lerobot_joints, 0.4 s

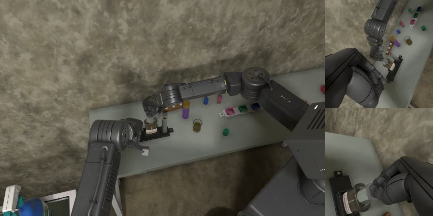R joints 87 17 -96 75 58 -59 58, 639 -11 1040, 0 0 -100, 98 19 0, 0, tips 12 35 104, 19 40 105, 6 40 104, -9 36 47, -18 35 43. L joints 132 62 -111 112 120 -61 -11, 454 186 1257, 1 0 -100, -54 84 -1, 0, tips 17 -37 67, 14 -40 105, 5 -37 63, -8 -34 56, -18 -33 50. Torso joints 816. Base. Camera 106 391 1902, 47 -42 -78, -66 -75 0
{"right_j1.pos": 86.5, "right_j2.pos": 16.9, "right_j3.pos": -96.0, "right_j4.pos": 74.6, "right_j5.pos": 57.7, "right_j6.pos": -59.1, "right_j7.pos": 58.0, "right_grip.pos": 0, "right_thumb_x.pos": 12.1, "right_thumb_y.pos": 35.4, "right_thumb_z.pos": 103.6, "right_index_x.pos": 19.0, "right_index_y.pos": 40.2, "right_index_z.pos": 104.6, "right_middle_x.pos": 6.2, "right_middle_y.pos": 40.2, "right_middle_z.pos": 104.2, "right_ring_x.pos": -8.9, "right_ring_y.pos": 35.7, "right_ring_z.pos": 46.9, "right_little_x.pos": -18.4, "right_little_y.pos": 35.5, "right_little_z.pos": 42.6, "left_j1.pos": 131.6, "left_j2.pos": 62.0, "left_j3.pos": -111.2, "left_j4.pos": 111.8, "left_j5.pos": 119.6, "left_j6.pos": -61.4, "left_j7.pos": -10.6, "left_grip.pos": 0, "left_thumb_x.pos": 17.4, "left_thumb_y.pos": -37.0, "left_thumb_z.pos": 67.4, "left_index_x.pos": 14.4, "left_index_y.pos": -40.2, "left_index_z.pos": 104.6, "left_middle_x.pos": 4.9, "left_middle_y.pos": -36.5, "left_middle_z.pos": 62.7, "left_ring_x.pos": -8.2, "left_ring_y.pos": -33.9, "left_ring_z.pos": 55.6, "left_little_x.pos": -18.4, "left_little_y.pos": -32.7, "left_little_z.pos": 49.9, "t1.pos": 815.6, "forward.pos": 0.0, "left.pos": 0.0, "turn_left.pos": 0.0}

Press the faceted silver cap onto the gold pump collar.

{"right_j1.pos": 85.2, "right_j2.pos": 16.2, "right_j3.pos": -96.7, "right_j4.pos": 72.9, "right_j5.pos": 56.9, "right_j6.pos": -57.9, "right_j7.pos": 57.9, "right_grip.pos": 0, "right_thumb_x.pos": 13.9, "right_thumb_y.pos": 49.6, "right_thumb_z.pos": 97.9, "right_index_x.pos": 17.5, "right_index_y.pos": 34.5, "right_index_z.pos": 102.0, "right_middle_x.pos": 4.9, "right_middle_y.pos": 34.7, "right_middle_z.pos": 101.5, "right_ring_x.pos": -9.1, "right_ring_y.pos": 35.9, "right_ring_z.pos": 46.8, "right_little_x.pos": -18.1, "right_little_y.pos": 35.5, "right_little_z.pos": 42.5, "left_j1.pos": 131.3, "left_j2.pos": 61.6, "left_j3.pos": -111.2, "left_j4.pos": 110.9, "left_j5.pos": 119.9, "left_j6.pos": -61.4, "left_j7.pos": -11.2, "left_grip.pos": 0, "left_thumb_x.pos": 17.4, "left_thumb_y.pos": -37.1, "left_thumb_z.pos": 67.3, "left_index_x.pos": 14.4, "left_index_y.pos": -40.5, "left_index_z.pos": 105.7, "left_middle_x.pos": 5.2, "left_middle_y.pos": -36.9, "left_middle_z.pos": 63.5, "left_ring_x.pos": -8.2, "left_ring_y.pos": -33.8, "left_ring_z.pos": 56.0, "left_little_x.pos": -17.7, "left_little_y.pos": -32.8, "left_little_z.pos": 50.0, "t1.pos": 814.5, "forward.pos": 0.0, "left.pos": 0.0, "turn_left.pos": 0.0}
